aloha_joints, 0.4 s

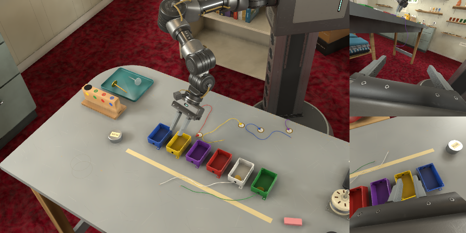R joints 110 69 -124 101 -67 -38 -19, 537 -631 934, 43 -52 -74, -71 -70 9, 28. L joints 52 38 -99 69 -8 60 -143, 474 138 744, -14 -98 -12, -99 14 -3, 110. Torso joints 698. Camera 1514 -609 2062, -68 -2 -73, 7 99 -8
[0.903, 0.666, -1.722, 1.203, -0.134, 1.048, -2.487, 1.00, 1.928, 1.204, -2.156, 1.761, -1.174, -0.655, -0.328, 0.25, 0.698]

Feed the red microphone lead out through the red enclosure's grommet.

[0.904, 0.667, -1.722, 1.205, -0.135, 1.046, -2.487, 1.00, 2.002, 1.381, -2.116, 2.178, -1.405, -0.644, -0.234, 0.25, 0.698]
